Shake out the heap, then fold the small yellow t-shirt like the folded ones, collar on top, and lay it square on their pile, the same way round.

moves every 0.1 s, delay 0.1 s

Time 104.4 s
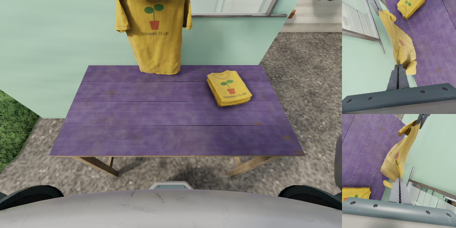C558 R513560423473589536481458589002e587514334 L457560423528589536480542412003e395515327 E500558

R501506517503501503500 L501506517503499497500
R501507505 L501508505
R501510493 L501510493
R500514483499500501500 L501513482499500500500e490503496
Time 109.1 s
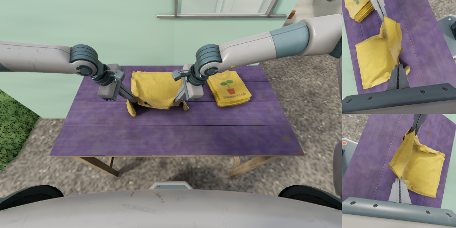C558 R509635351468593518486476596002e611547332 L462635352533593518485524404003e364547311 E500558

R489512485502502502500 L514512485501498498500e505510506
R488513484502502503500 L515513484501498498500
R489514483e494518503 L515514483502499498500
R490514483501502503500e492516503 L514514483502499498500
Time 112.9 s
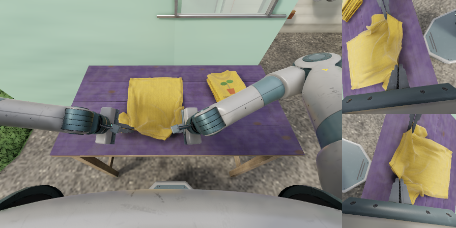C558 R509654323468589533492463593002e607577331 L456654324533589532491537407003e354568296 E500558

R503502490503501498500
R502500495502501499500
hold
hold
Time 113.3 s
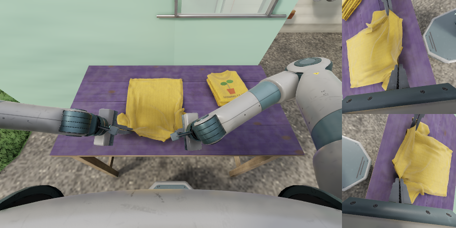C558 R510655320470589536492461592002e605580331 L456655323533589532491536407003e354569295 E500558

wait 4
R501501500 L501501499501500501500
R501504500 L500503499
R501507500500501499500 L499506499502499502500
R502508499500501498500 L498508499502498503500
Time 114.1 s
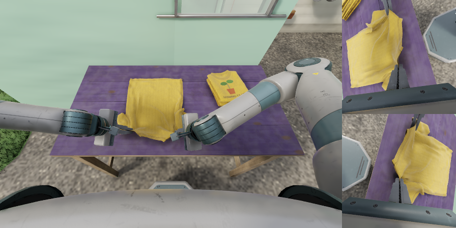C558 R510656321471589536492460592002e605581331 L456655323532589533491537408003e354570295 E500558

R502509499 L498510498502498504500
R502509499501501498500 L498510498502499504500e508508508
R501508500 L498509499502499503500e506506506
R501506500 L499507499502499503500
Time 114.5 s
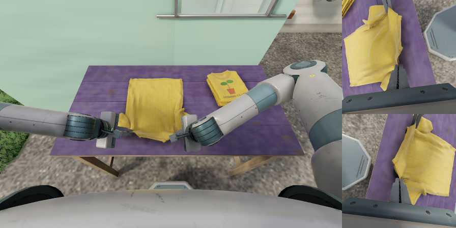C558 R510659321473589536492460591002e603583331 L455659323528589535491539408003e356573297 E500558

R501504500500500499500
hold
R501500499
Re499496502 L500499499
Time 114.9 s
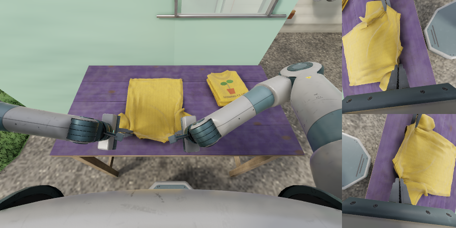C558 R510661321474589536492460591002e603583331 L454661323526589536491540409003e357574298 E500558

hold
hold
hold
R501499499500500500522 L501499499500500500522
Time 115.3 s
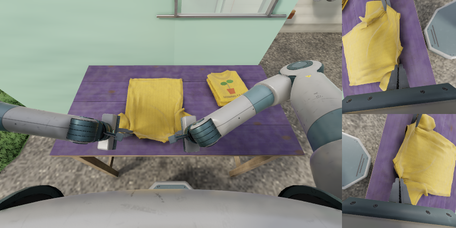C558 R510661321474590536492461592002e603583331 L454660323526589536491540409003e357574298 E500558

R501498499 L501498499
R500497499500500500518 L501497499500500500518
hold
R501497499 L500497499
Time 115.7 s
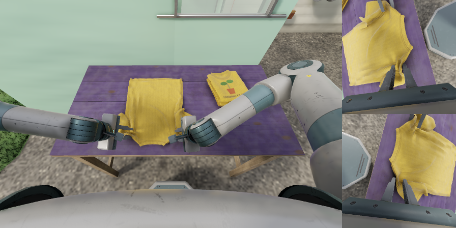C558 R510660321474590536492461592026e602582331 L454660323526589536491540409026e357573298 E500558

R504495499499502499500 L498495500499500501500
R507491499497504499504 L495492500497501502503
R510487499494506498500 L492488500495502504500
R514484500493507497500 L489484500494502505503
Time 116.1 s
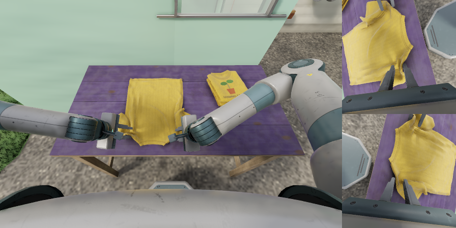C558 R511658321476591535494463593030e603580332 L453658323525591534490538408029e356570298 E500558

R517479502491508496500 L487479500493502506500
R520476504490509495505 L485474500492502507503
R523472507489509495500e515459502 L484470501491503508500
R526469511489510495503 L483468503490503508503
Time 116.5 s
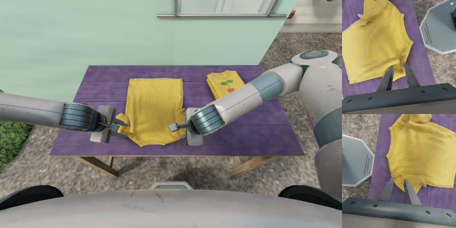C558 R517651322483595527502473596035e607570333 L448651324519595526485529406035e355560300 E500558

R528466515489510495500 L482466506490503508500
R528464518489511495503 L481465509490503508500
R529464521489510495500 L482463510490503508500e504462505
R529464522489510495500 L483464510491503508505
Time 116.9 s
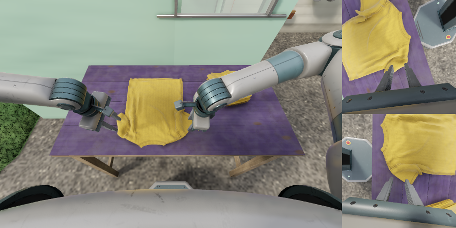C558 R526640327492598516512485598041e615555331 L442640326511598514479516404038e355547300 E500558

R527465523490509496500 L485465511492503507500
R525468522491508496503 L486468510493503507500
R521472520493507496500 L489472510494502506500
R518477516494506497500 L491477508495502504500
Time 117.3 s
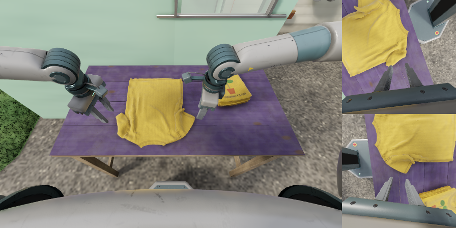C558 R535629335498600504522496597044e621545327 L436628330503600504475505403043e357538302 E500558

R512485510 L495485505
L497492502498501501500
R502498500 L499497499499500501500
L500499499
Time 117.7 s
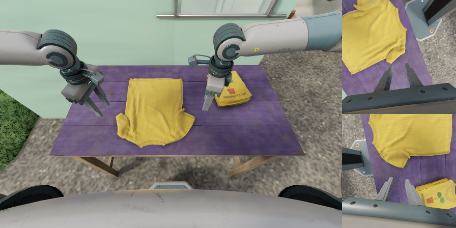C558 R539624339499600500526500596044e622543325 L434624332501600500473501404043e357536302 E500558

hold
hold
hold
R499499499500503500488 L503499501501503500485
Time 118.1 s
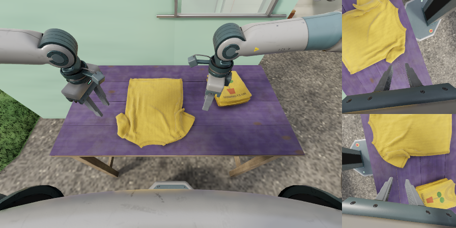C558 R539624339500600500526500596044e622543326 L434624332500600500473500404043e358536302 E500558

R498500499500506500500 L506499504501506501500
R496500500500509500500e493499504 L509499508501509501500
R495501500500510500500e494498504 L512499511501510501500
R494501500500511500500 L515499514501511501500
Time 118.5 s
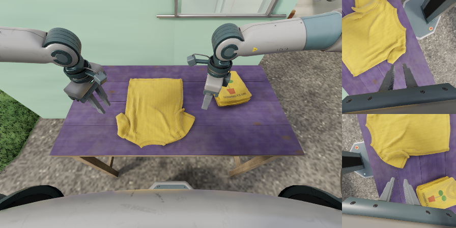C558 R538624339500600500535500594032e621543327 L437624335499600501465501406028e360536305 E500558

R493502499500511500500 L518499516502512501500
R492503499500512500500 L521499520502512501500e522494523
R491505499500513500500 L524499522502513501500
R491507499500514500500 L527499526502513501500
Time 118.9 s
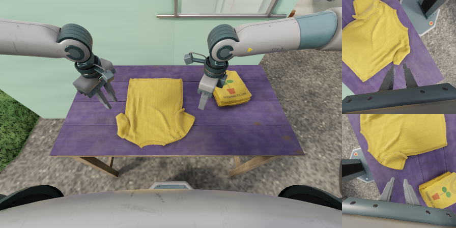C558 R535625339500600500548500588032e618543328 L443624341498600503452502412028e367534313 E500558

R491509499500514500500 L530499527502514501500
R491511500500515500500 L532500530502515501500
R491512500501515500500 L533500532502515501500
R492514499501516500500 L535500534502516501500
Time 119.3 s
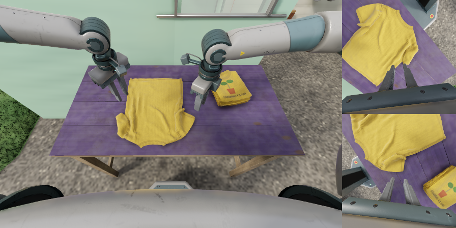C558 R532629339500600500562500578032e615546330 L454624352497600505437502422028e378533322 E500558

R493515499500516500500 L537501535502516501500
R493516499500516500500 L539502536502516501500e543501527
R494517499500516500500 L540502537502516501500
R495517499500516500500 L541503538502516501500
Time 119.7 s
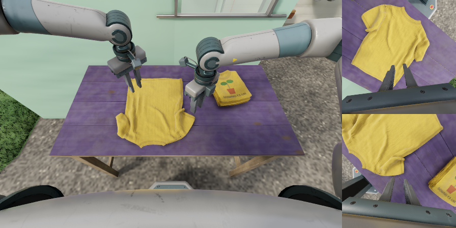C558 R529635339501600500576500565032e612550332 L467625364497600507424502435028e393533331 E500558

R496518499501516500500 L542504539503516501500
R496519499501516500500e496514502 L543506539503516500500
R496519499501516500500e495514502 L543507539503516500500
R497519499500516500500e497514501 L543509539502516501500
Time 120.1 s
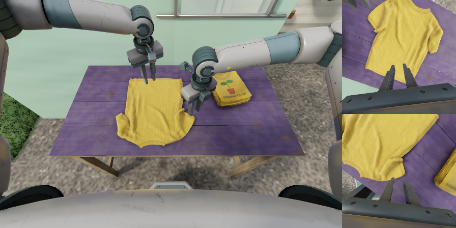C558 R528642339501600500587499549032e610555333 L481627378498600509413502451028e408537338 E500558

R497518499500516501500e497516500 L542511538502516501500
R498518499500515501500e496515500 L542513537503516501500
R498518498500515500500 L540515536503515501500
R498518499500514500500 L538518534503514501500
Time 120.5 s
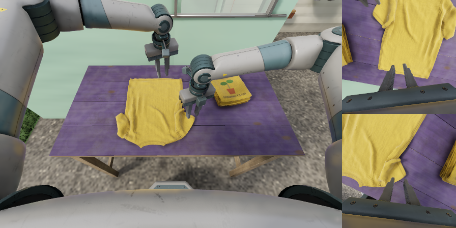C558 R527648339500600500595500532032e609560333 L496631391498599511405502469028e425542343 E500558

R498517499500514500500 L536521532503514500500
R499517499500513500500 L533524529503513500500
R499516499501513500500 L529527526503513500500e544526502
R499515499501512500500 L525529522502512501500
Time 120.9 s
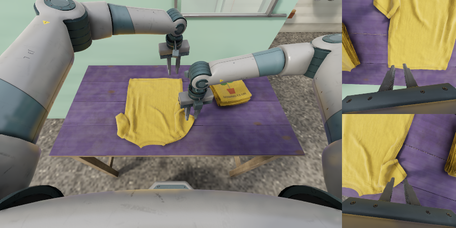C558 R527654339500600500599500516032e608565332 L508639402499599513401501485028e441550345 E500558

R499514499501511500500 L520531518502511501500
R499512499500510500500 L516532514502510501500
R499512499500509500500 L511532511502509500500
R499510499500507500500 L507530508502507500500
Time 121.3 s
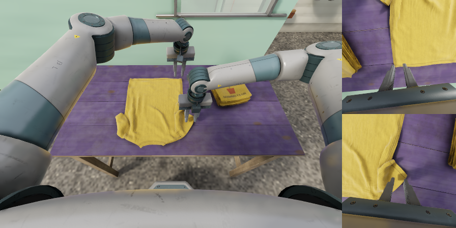C558 R526659339500600500600500503032e608569332 L514650408500599514400500497028e453559344 E500558

R499509499 L504527505
R499507499 L503523503
R499506499 L501519502
R499505499 L500515501
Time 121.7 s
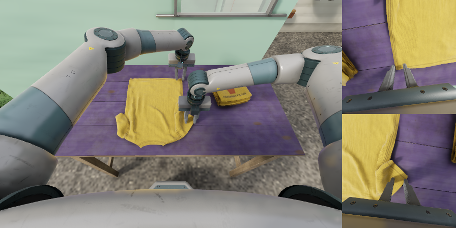C558 R526662339500600500600500500032e607571331 L516659409500599515400500501028e457566342 E500558

R499504499 L500511500
L499506499
hold
hold
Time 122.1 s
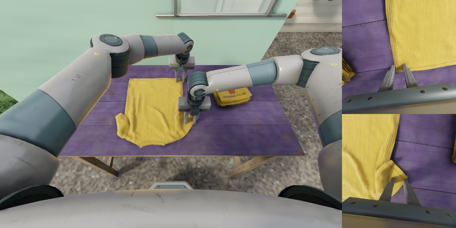C558 R526663339500600500600500500032e607572331 L516663410500599516400500501028e459569342 E500558

hold
hold
hold
L497499499
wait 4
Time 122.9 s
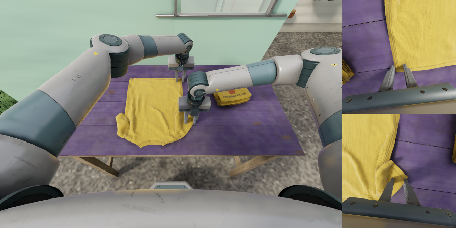C558 R526663339500600500600500500032e607572331 L516663410500599516400500501028e458569342 E500558

R499501499 L499500498
R499502499500500500490 L499501498500500500491
R499502499500500500490 L498501499
R499502499500500500493 L497500499500500500490
R498502499 L496500499500500500494
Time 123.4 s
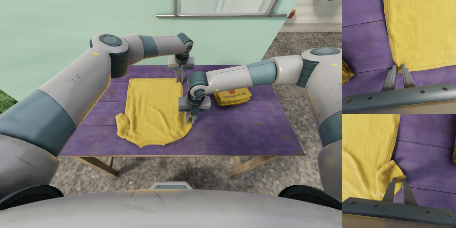C558 R526663340500600500600500500015e607572332 L516663410500599516400500501016e458569342 E500558

R498502499500500499492 L496500499500500500492
R498502499500500499492 L495500499
R499502499500500499495 L495500499500500499495e499499500
L495500499
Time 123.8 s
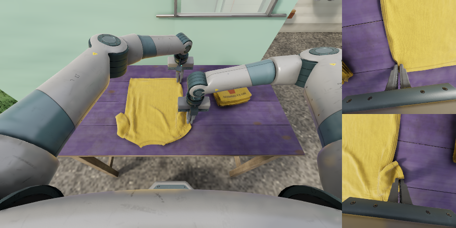C558 R526663340500600500600500500002e607572332 L514663410500599516400500501004e457569342 E500558

R499502499 L496500499
L498500498500500500500
hold
hold
R498496498 L498498498500500499500
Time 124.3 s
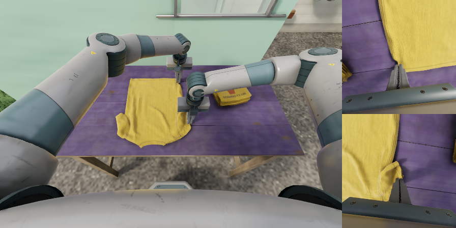C558 R526663340500600500600500500002e606572332 L513663410501599516400500501004e456568342 E500558

R498490497500499499500 L497495498500500497500
R496484496500498499500 L496492499500501495500
R495479496500497498500e493486506 L495490499500501494500
R493477495500497498500e489482508 L494488499500501493500
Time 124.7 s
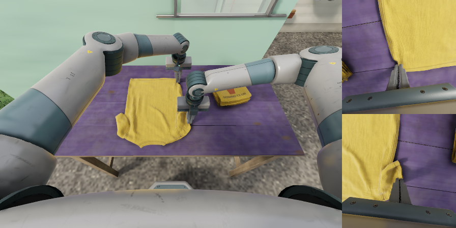C558 R525660339501600500600499501002e605570332 L513662410504599515400504501004e451567343 E500558

R491476495499497497500e487483509 L493488499500501492500
R487475495499497497500e484486509 L492488499500501491500
R482475496499497497500e479487510 L491488499500501491500
R476476497499496497500e472486512 L489488499500501490500
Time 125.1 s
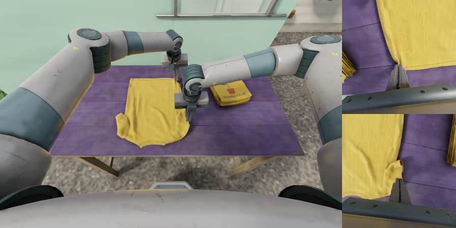C558 R522652337504600500600496505002e600564336 L511658410513598515401513503004e441565343 E500558

R471478498500496497500e466487513 L488488498500502490500
R465480499500496496500e459488514 L486489498500502489500
R462483500500496496500e454490513 L485491499500502489500
R459488500499495496500 L485493499500502488500
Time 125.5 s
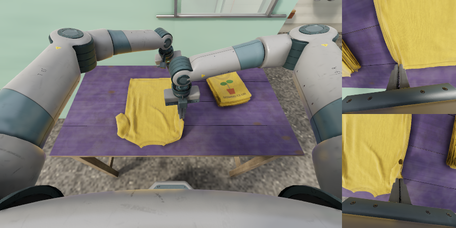C558 R512645337508600499599492509002e587560340 L507655410525596515403524505004e429566343 E500558

R460492499499495497500 L485495499500502488500
R462497498500495497500 L486497499500502488500
R465501497500496497500 L485499498500501489500
R468506497500496497500 L486501499500501489500
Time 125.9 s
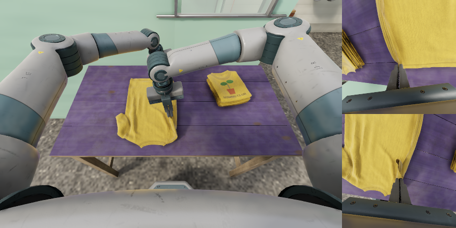C558 R499643337513599499598488515002e571559343 L502654410538591514407537507004e418570340 E500558

R471510497500496497500 L487503498500501489500
R474514497500496497500 L489505499500502489500
R477516497500496498500 L490505499500502490500
R480518497500496498500 L492505499500501491500
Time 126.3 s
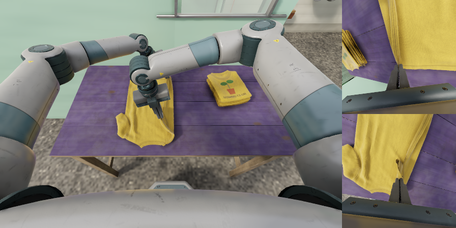C558 R489646337517599499597484519002e559562343 L497655410550586513413549508004e411576336 E500558

R484519497500496498500 L494506499500501492500
R487518498501497498500 L495507499501501493500
R489518498501497498500 L495507499501501493500
R492517499 L496506498501501494500
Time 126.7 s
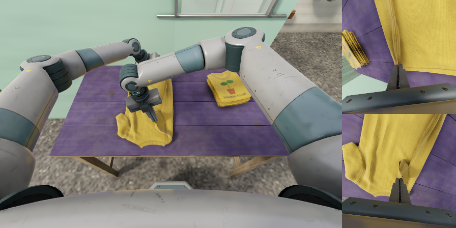C558 R483653336519598500595481523002e551566342 L495657410558581513418557510004e408582334 E500558

R494515498500498499500 L498505498500501495500
R497509499
L501501499
hold
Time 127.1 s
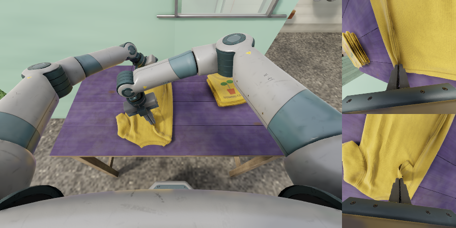C558 R481658336521598500595480525002e548569341 L494659410562578512422561510004e407585332 E500558

hold
hold
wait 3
L503498499
hold
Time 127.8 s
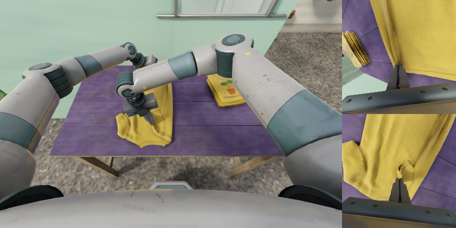C558 R480658336520598500595480525002e548569341 L494659410562578512421561510004e407585332 E500558

hold
hold
R500500499500500499500 L500499498500500498500
R498501499500500498500 L498500498500500497500
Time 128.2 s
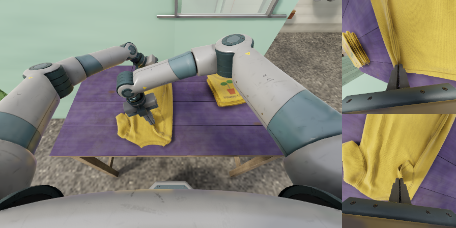C558 R480658336520598500595480525002e548569341 L494659410562578512421561510004e407585332 E500558

R497502499500499497500 L496500498500500496500
R496503499500499496500 L495500499500501496500
R496503499500500496500 L495500499500501496500
R497502499500500497500 L496500499500501496500e501504499
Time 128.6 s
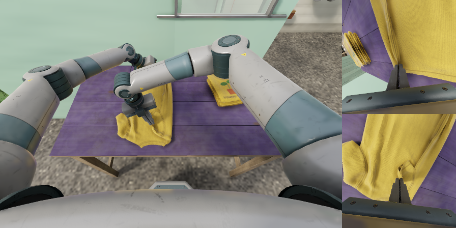C558 R479659336524597500594477526002e543570340 L493660410565575511424564511004e406588331 E500558

L498499499e501502500
Le502501500
hold
hold
